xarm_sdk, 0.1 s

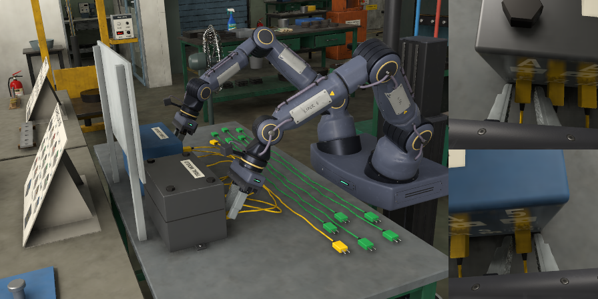R 664 -268 907, 50 0 -87, 0 -100 0, 29. L 663 256 907, 50 0 -87, 0 -100 0, 29. Camera 1033 1238 1456, -33 -88 -35, -93 37 -6
right.set_servo_cartesian([663.9, -267.6, 907.2, -179.9, -30.0, 0.1])
right.set_gripper_position(222)
left.set_servo_cartesian([663.2, 256.1, 906.9, -180.0, -29.8, -0.3])
left.set_gripper_position(222)

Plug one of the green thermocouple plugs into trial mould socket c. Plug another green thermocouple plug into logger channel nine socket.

right.set_servo_cartesian([662.1, -267.7, 909.2, -179.9, -30.0, 0.1])
left.set_servo_cartesian([660.4, 256.1, 907.9, -180.1, -29.8, -0.2])
left.set_gripper_position(276)
